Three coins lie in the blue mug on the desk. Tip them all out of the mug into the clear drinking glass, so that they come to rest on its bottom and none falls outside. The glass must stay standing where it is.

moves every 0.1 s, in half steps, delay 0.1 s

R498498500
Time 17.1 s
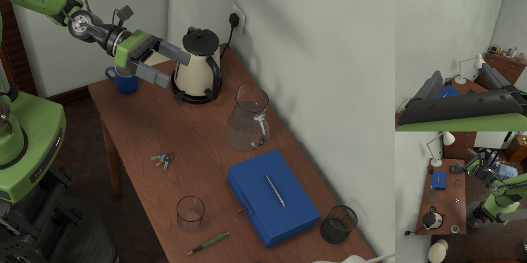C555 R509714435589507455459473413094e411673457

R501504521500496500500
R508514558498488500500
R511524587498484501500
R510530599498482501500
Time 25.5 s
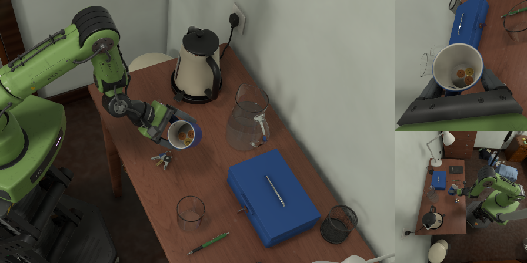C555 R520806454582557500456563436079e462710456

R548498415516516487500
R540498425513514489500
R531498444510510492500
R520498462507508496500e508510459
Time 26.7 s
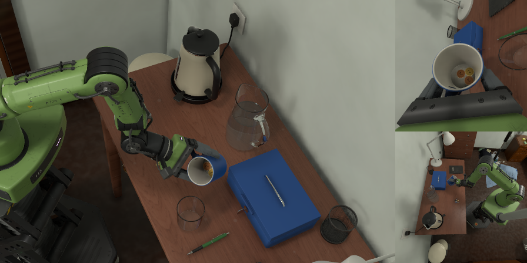C555 R534806430588548494455577455079e469715433

R505500479521514481500
R505502479522514477500
R505504481525512475500
R504502483525512475500
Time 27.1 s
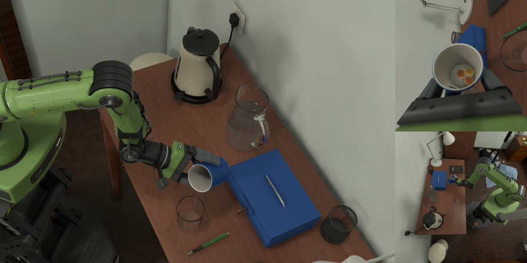C555 R536807426593536492463588471079e472722429

R502502484523510475500
R500502485523510475500
R496500491523508473500
R496500491521506472500
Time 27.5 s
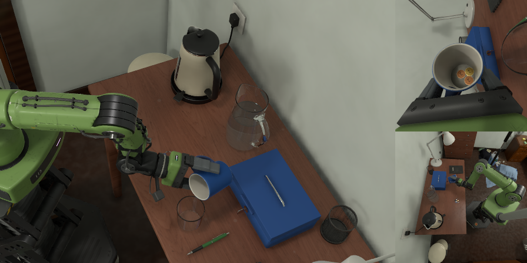C555 R537809423597520489478597490079e474735417

R493500494521504472500
R491498494521504472500
R489496493521504474500
R487496493519502476500
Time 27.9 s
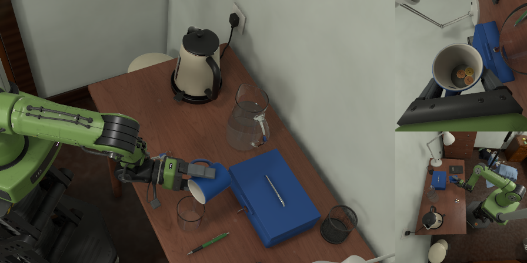C555 R536809421599502487499600507079e475747413

R487496493516500477500
R489496493516500479500
R489494493515500481500
R490494491513500481500
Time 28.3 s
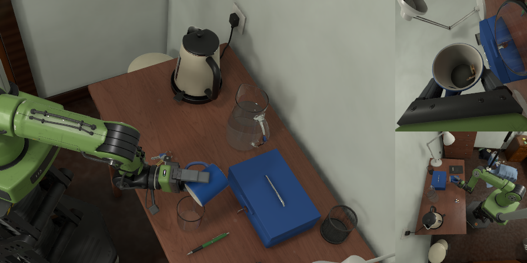C555 R534809420598487485516597520079e475755414

R490494491513500483500
R491496494512500486500
R493496496
hold
